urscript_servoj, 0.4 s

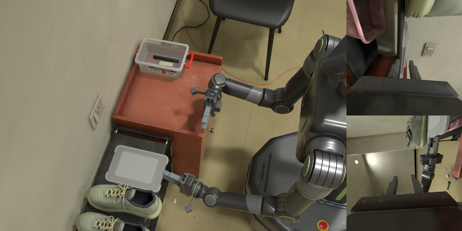R joints 14 -1 92 87 -84 16, 483 3 568, 5 100 0, 0 0 -100, 35. L joints 2 0 77 134 -17 -45, 594 190 417, 98 -22 1, -1 0 100, 26. Torso joints 343. Camera 366 824 1956, 15 -51 -85, -97 -25 -2
servoj([0.2496, -0.0223, 1.6068, 1.5271, -1.4621, 0.2786]) # right
rq_move(174) # right
servoj([0.0265, 0.0056, 1.3466, 2.3381, -0.2975, -0.7832]) # left
rq_move(195) # left
set_torso([0.343])

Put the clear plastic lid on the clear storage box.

servoj([0.2492, -0.0223, 1.6064, 1.5276, -1.4623, 0.2777]) # right
servoj([0.0549, 0.0102, 1.3177, 2.3547, -0.2916, -0.7946]) # left
rq_move(255) # left
